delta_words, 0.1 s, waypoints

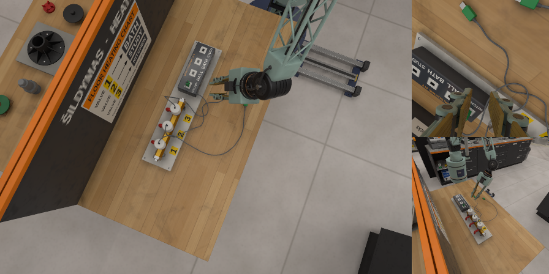R 39 987 354, -46 85 26, 1 30 -95, 32. Camera 1119, 0 99 15, 100 0 0

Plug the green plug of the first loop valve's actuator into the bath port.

R right 19 down 8 near 3 tipaway 5 ccw 8 tipright 10 open 1
